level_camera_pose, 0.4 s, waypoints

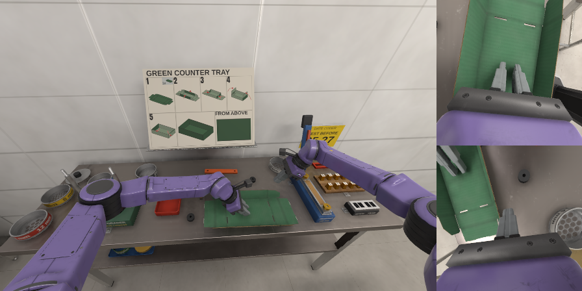R 275 549 467, -46 88 5, 6 -2 100, 0. L 116 609 353, 56 83 2, 4 0 -100, 18. Base. Camera 628, 0 60 80, 100 0 0
R569637367454588505506498600000 L529652338556583502504500400018 B500500500

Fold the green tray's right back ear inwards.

R569643366454589505506498600000 L529655338556583502504500400018
